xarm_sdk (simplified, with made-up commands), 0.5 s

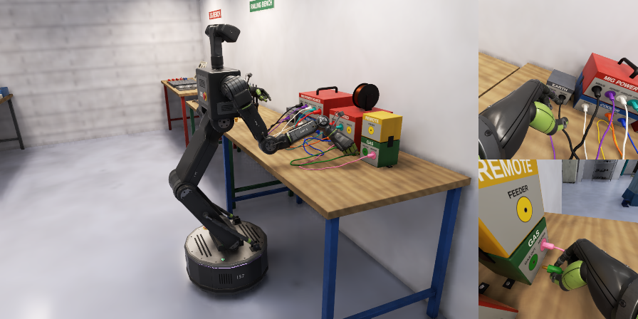R 580 -431 858, 60 -1 -80, -2 -100 -1, 4, tips 15 33 124, 16 59 125, 7 46 62, -10 44 55, -22 42 50. L 461 352 1017, 42 -66 -62, -85 -53 -1, 19, tips 15 -23 124, 15 -70 126, 6 -43 74, -10 -40 66, -21 -39 60. Base. Camera -506 -1799 1457, 31 89 -34, 94 -34 -5
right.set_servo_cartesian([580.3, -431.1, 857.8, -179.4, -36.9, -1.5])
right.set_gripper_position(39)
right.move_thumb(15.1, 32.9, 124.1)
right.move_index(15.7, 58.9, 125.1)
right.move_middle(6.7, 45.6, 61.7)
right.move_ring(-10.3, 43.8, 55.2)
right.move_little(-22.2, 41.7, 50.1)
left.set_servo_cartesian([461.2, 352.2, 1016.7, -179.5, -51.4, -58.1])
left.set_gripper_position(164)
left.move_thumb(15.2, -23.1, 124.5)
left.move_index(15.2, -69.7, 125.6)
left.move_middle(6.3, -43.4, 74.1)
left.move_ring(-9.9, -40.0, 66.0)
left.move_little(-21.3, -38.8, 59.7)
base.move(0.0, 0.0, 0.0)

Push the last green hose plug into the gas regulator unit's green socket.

right.set_servo_cartesian([601.9, -436.0, 859.2, -179.4, -31.9, -5.1])
right.set_gripper_position(0)
right.move_thumb(17.1, 49.7, 118.4)
right.move_index(18.6, 43.3, 119.4)
right.move_middle(6.6, 45.2, 62.2)
right.move_ring(-10.5, 43.6, 55.2)
right.move_little(-21.7, 41.6, 50.6)
left.set_servo_cartesian([461.7, 352.2, 1016.5, -179.5, -51.3, -58.1])
left.set_gripper_position(162)
left.move_thumb(15.0, -23.4, 124.6)
left.move_index(15.0, -70.0, 125.7)
left.move_middle(6.2, -43.2, 73.4)
left.move_ring(-9.9, -40.0, 66.1)
left.move_little(-21.1, -38.8, 59.8)
base.move(-0.1, 0.1, 0.0)
